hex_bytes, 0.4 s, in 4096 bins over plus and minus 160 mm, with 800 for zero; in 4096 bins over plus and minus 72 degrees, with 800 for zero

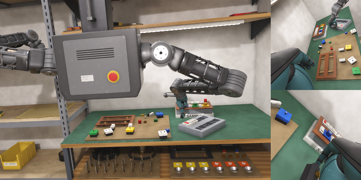R 261 453 1327, 17 98 -3, 22 -1 98, 25, tips 15 20 124, 15 74 126, 7 45 62, -10 43 56. L -488 119 1311, -1 100 1, -92 0 -40, 96, tips 15 12 123, 21 -106 124, 4 -106 125, -13 -107 122. Base. Camera 538, -2 21 98, 100 8 0

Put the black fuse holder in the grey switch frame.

6428E4829799711679E5580980F7F88027F97F8800800800800800800800800800800800800000800800800800800800800800800800800800800800800
